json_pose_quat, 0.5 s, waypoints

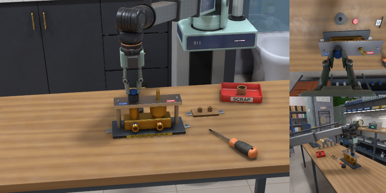R 831 -407 155, 0 0 -100, 0 100 0, 23. Base. Camera 2130 -461 798, -89 6 -46, 8 100 -2
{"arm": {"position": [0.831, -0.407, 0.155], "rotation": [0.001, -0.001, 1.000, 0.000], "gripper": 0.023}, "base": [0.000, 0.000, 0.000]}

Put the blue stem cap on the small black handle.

{"arm": {"rotation": [0.000, -0.001, 1.000, 0.000], "gripper": 0.040}}
